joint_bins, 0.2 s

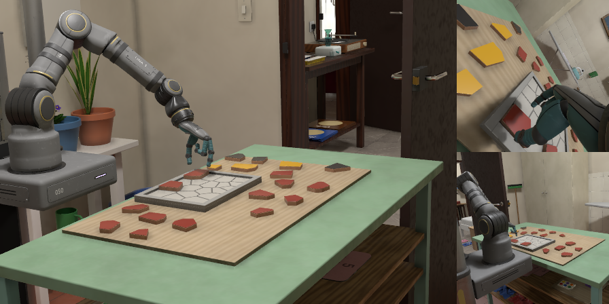R joints -99 40 -48 110 -19 32 75, 367 307 61, 1 -18 -98, 100 -3 2, 34, tips 12 7 104, 13 71 106, 5 37 54. Torso joints 526. Base. Camera 1463 -1305 552, -51 83 -23, 85 52 -4

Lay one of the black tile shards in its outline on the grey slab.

147 137 145 98 139 125 118 135 128 128 128 128 128 128 128 129 129 128 128 128 128
